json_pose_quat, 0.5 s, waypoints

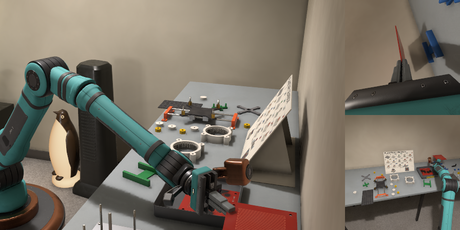R 702 -892 133, 34 -94 -4, -1 4 -100, 3. Base. Camera 358 -1676 687, 23 91 -35, 97 -24 2
{"arm": {"position": [0.702, -0.892, 0.133], "rotation": [0.120, -0.125, 0.709, -0.683], "gripper": 0.003}, "base": [0.000, 0.000, 0.000]}

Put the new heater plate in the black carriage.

{"arm": {"position": [0.734, -0.714, 0.160], "rotation": [0.121, -0.124, 0.707, -0.686], "gripper": 0.000}}
